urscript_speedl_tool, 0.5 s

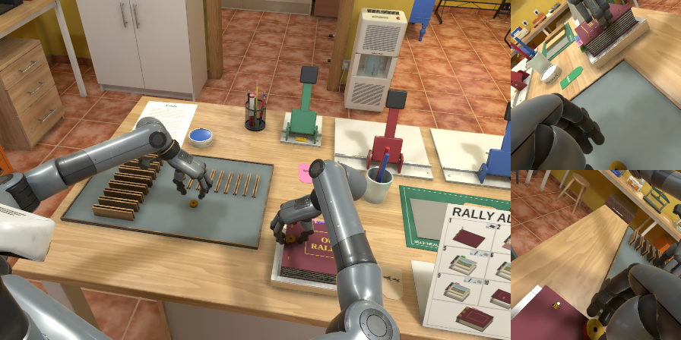R 112 778 635, 0 100 1, -99 0 13, 30, tips 17 24 123, 26 70 124, 6 70 125, -13 40 66. L -164 801 822, -2 100 1, -99 -2 11, 36, tips 16 -21 124, 26 -73 125, 6 -73 125, -13 -40 66. Base. Camera 870, 2 65 76, 100 -3 0

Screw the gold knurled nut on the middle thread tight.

speedl(in_tool([0.001, -0.001, -0.001, -0.01, -0.01, -0.86]), a=5) # right
rq_move(212) # right
set_thumb([0.001, 0.003, 0.000]) # right
set_index([-0.001, -0.013, 0.000]) # right
set_middle([0.000, -0.016, 0.000]) # right
set_ring([0.000, 0.000, 0.000]) # right
speedl(in_tool([0.000, 0.000, 0.000, 0.00, 0.00, 0.00]), a=5) # left
rq_move(160) # left
set_thumb([0.000, 0.000, 0.000]) # left
set_index([0.000, 0.000, 0.000]) # left
set_middle([0.000, 0.000, 0.000]) # left
set_ring([0.000, 0.000, 0.000]) # left
set_base([0.000, 0.000, 0.000])
